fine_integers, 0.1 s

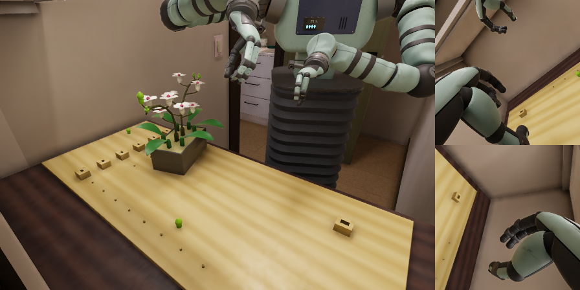R 535 -254 363, 27 -39 -88, 85 52 4, 32, tips 13 17 104, 20 62 105, 5 62 105. L 381 -104 258, 44 -20 -88, -84 25 -48, 39, tips 13 -4 96, 13 -75 97, 5 -36 62. Base. Camera 1007 -193 474, -85 -17 -49, -19 98 -3
53496,-25402,36327,13253,23277,-2878,3169,1277,1735,10415,1981,6152,10487,518,6176,10491,38065,-10416,25765,-16760,22752,-6301,3894,1305,-395,9595,1282,-7454,9726,546,-3644,6227,0,0,0

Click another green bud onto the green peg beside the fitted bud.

53814,-24950,36303,13243,23270,-2916,3195,1290,1710,10416,1979,6158,10485,489,6204,10488,38371,-9987,25715,-16782,22754,-6322,3899,1289,-460,9628,1311,-7438,9702,547,-3645,6238,0,0,0
